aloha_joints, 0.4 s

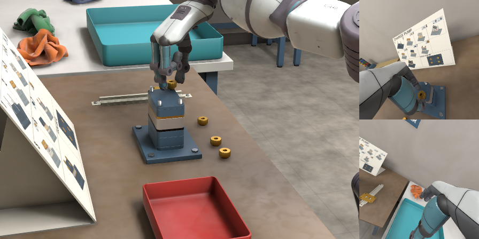R joints 29 106 -4 127 85 -58 42, 544 -429 445, 0 0 -100, 100 0 0, 119, tips 21 -14 152, 30 130 154, 6 130 155. L joints 72 34 -69 109 26 -109 100, 688 120 140, 0 0 -100, -74 -67 0, 16, tips 22 -32 153, 23 -84 155, 9 -54 92. Torso joints 524. Camera 837 1342 585, -12 -91 -40, -99 13 1
[1.258, 0.592, -1.207, 1.896, 0.460, -1.894, 1.753, 0.14, 0.022, -0.032, 0.153, 0.023, -0.084, 0.155, 0.009, -0.054, 0.092, 0.509, 1.854, -0.066, 2.218, 1.476, -1.014, 0.728, 1.00, 0.021, -0.014, 0.152, 0.030, 0.130, 0.154, 0.006, 0.130, 0.155, 0.524]

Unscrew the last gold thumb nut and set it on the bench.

[1.253, 0.594, -1.208, 1.897, 0.457, -1.892, 1.754, 0.07, 0.022, -0.036, 0.153, 0.024, -0.076, 0.155, 0.009, -0.054, 0.093, 0.511, 1.853, -0.068, 2.217, 1.476, -1.014, 0.727, 1.00, 0.021, -0.014, 0.152, 0.030, 0.130, 0.154, 0.006, 0.130, 0.155, 0.524]
